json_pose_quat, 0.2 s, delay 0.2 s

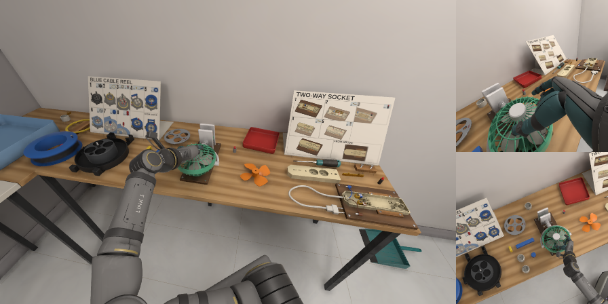R 540 0 172, 79 -22 -57, -27 -96 0, 48, tips 13 -1 105, 13 81 106, 5 36 63. Base. Camera 14 120 600, 68 -35 -64, -46 -89 0
{"arm": {"position": [0.540, 0.000, 0.172], "rotation": [0.063, 0.879, -0.120, 0.457], "gripper": 0.048, "thumb": [0.013, -0.001, 0.105], "index": [0.013, 0.081, 0.106], "middle": [0.005, 0.036, 0.063]}, "base": [0.000, 0.000, 0.000]}

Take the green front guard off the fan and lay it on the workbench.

{"arm": {"position": [0.579, -0.025, 0.136], "rotation": [0.062, 0.879, -0.120, 0.457], "gripper": 0.039, "thumb": [0.013, 0.005, 0.105], "index": [0.013, 0.075, 0.106]}, "base": [0.000, 0.000, 0.001]}
